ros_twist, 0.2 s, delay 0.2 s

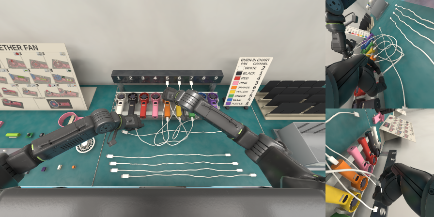R 552 -42 169, 65 -21 -73, 29 96 -1, 5, tips 15 26 90, 16 50 92, 5 38 52, -9 36 47, -18 35 43. L 400 131 112, 20 7 -98, -32 95 0, 2, tips 15 -28 90, 16 -49 91, 6 -38 52, -9 -36 47, -18 -35 43. Base. Head 0 56. Camera 124 1 695, 56 0 -83, 0 -100 0

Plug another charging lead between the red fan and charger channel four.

right_twist: {linear: {x: 0.133, y: 0.122, z: 0.005}, angular: {x: 0.00, y: 0.01, z: 0.42}}
right_gripper: {position: 0.000}
right_thumb: {thumb_x: 0.000, thumb_y: 0.000, thumb_z: 0.000}
right_index: {index_x: 0.000, index_y: 0.000, index_z: 0.000}
right_middle: {middle_x: 0.000, middle_y: 0.000, middle_z: 0.000}
right_ring: {ring_x: 0.000, ring_y: 0.000, ring_z: 0.000}
right_little: {little_x: 0.000, little_y: 0.000, little_z: 0.000}
left_twist: {linear: {x: 0.085, y: -0.021, z: 0.006}, angular: {x: -0.03, y: 0.01, z: -0.48}}
left_gripper: {position: 0.000}
left_thumb: {thumb_x: 0.000, thumb_y: 0.000, thumb_z: 0.000}
left_index: {index_x: 0.000, index_y: 0.000, index_z: 0.000}
left_middle: {middle_x: 0.000, middle_y: 0.000, middle_z: 0.000}
left_ring: {ring_x: 0.000, ring_y: 0.000, ring_z: 0.000}
left_little: {little_x: 0.000, little_y: 0.000, little_z: 0.000}
cmd_vel: {linear: {x: 0.000, y: 0.000}, angular: {z: 0.00}}
head: {pan: 0.00, tilt: 0.00}
